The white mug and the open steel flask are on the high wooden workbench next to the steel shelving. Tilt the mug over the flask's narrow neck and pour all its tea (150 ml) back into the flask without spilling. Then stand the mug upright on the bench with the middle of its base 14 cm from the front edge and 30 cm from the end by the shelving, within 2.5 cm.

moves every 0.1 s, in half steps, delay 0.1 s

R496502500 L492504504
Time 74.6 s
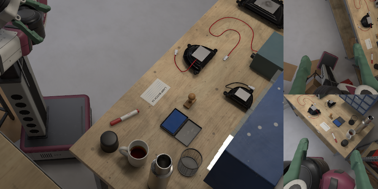C559 R433698427568573502493510401100e393687373 L443699564543590507568473432100e382679601

hold
R504500496498500502500
R516502492496500504500
R532504489492500506500
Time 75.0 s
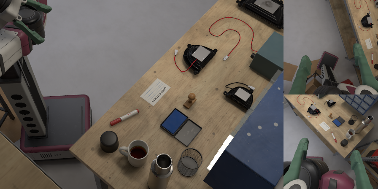C559 R434698426568574501493508401100e394686373 L443699564543590507568473432100e382678600

R547506483490500508500
R559512476488500510500
R569522470486500512500
R575536464484502514500
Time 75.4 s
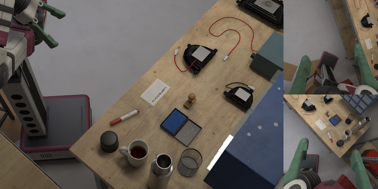C559 R446699422562578495493500400100e404684372 L443699564543590507568473432100e382679600

R577550456483504518500
R575564452483504520500
R570578448483504522500
R560592442483506522500
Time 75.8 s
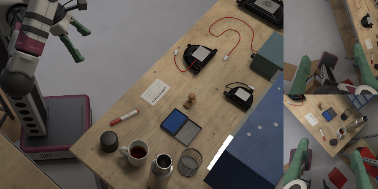C559 R467713413547587483492485401100e423691370 L443699564543590507568473432100e382679600

R546602437485506522500
R530606439487506522500
R514604440489506520500
R502598444491506518500
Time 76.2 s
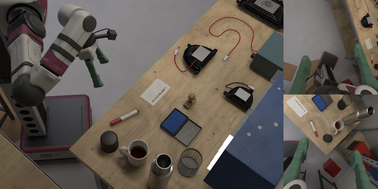C559 R477732404532591474491476403100e426698369 L443699564543590507568473432100e382679600

R493586450492506516500
R487572460492504514500
R485554470494502510500
R485534478496502506500
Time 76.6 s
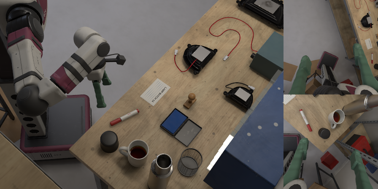C559 R477750395519593468491469405100e427708367 L443699564543590507568473432100e382679600

hold
R488502492
hold
hold
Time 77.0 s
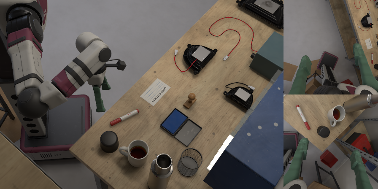C559 R477753394517593466490468406100e426711366 L443699564543590507568473432100e382679600

R492500492
R492500492500500500500
R492502492
R502508492504502496500
R524526493510508488500
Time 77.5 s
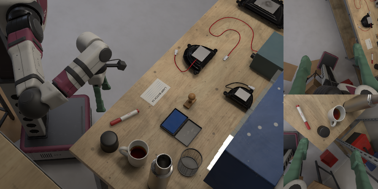C559 R477753394517593467491468406100e427711366 L443699564543590507568473432100e382679600

R550552487519516479500
R569576474523524473500
R577594456523530469500
R572604440519532469500
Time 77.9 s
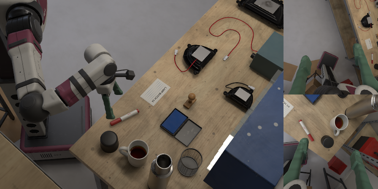C559 R491766391527593477473484405100e425723366 L443699564543590507568473432100e382679600

R552606427511532470500
R530598425505528474500
R510576438501520480500
R497546460498512488500
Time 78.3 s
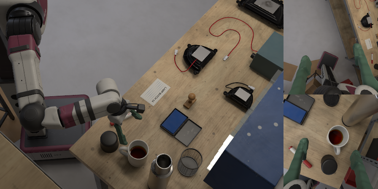C559 R502788376539589477451499413100e420736367 L443699563543590507568473432100e382679600

R494518484
hold
R496498500498500498500
hold
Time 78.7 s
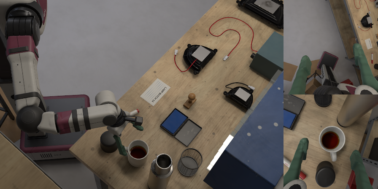C559 R502792373541588475448500414100e419738367 L443699564543590507568473432100e382679600

R494500496
R496506496
R500514494
R508530490
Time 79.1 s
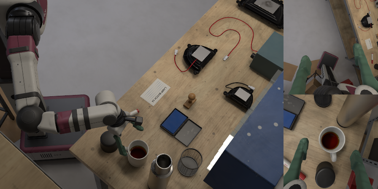C559 R502792372542587475448500414100e419738368 L443699564543590507568473432100e382679600

R516544486
R518552485
R518554487
R512552490
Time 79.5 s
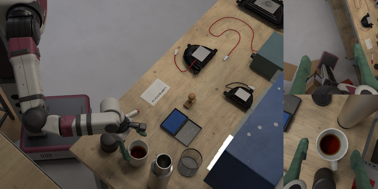C559 R507803369542587475448500414100e422750373 L443699564543590507568473432100e382679600

R506546492
R502536494
R502528496
R500522498
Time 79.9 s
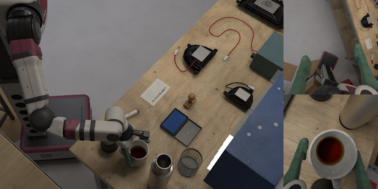C559 R509812368542587475448500414100e423754376 L443699564543590507568473432100e382679600

R498516498
R498508498
hold
hold
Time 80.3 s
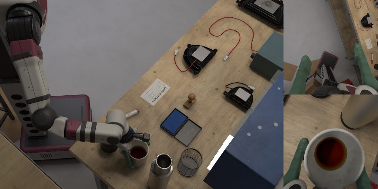C559 R510816367542587475448500414100e424757378 L443699564543590507568473432100e382679600

R496498500500500500460
R496498500500500500460
R496500500500500498460
hold
hold
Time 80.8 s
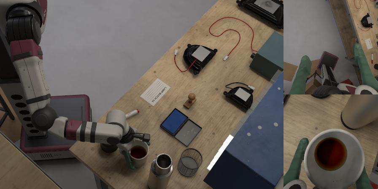C559 R510816367542587475449500414099e424757378 L443699564543590507568473432100e382679600

R496498500498500500460
R496498502498500500490
R496498500500500500490
R496498500500500500490
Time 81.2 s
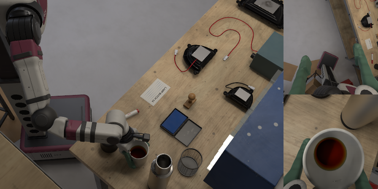C559 R510816367542587475449500414087e424757378 L443699564543590507568473432100e382679600

hold
hold
hold
hold
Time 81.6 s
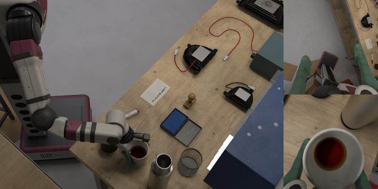C559 R510816367542587475449500414087e424757378 L443699564543590507568473432100e382679600

hold
hold
hold
R494496502
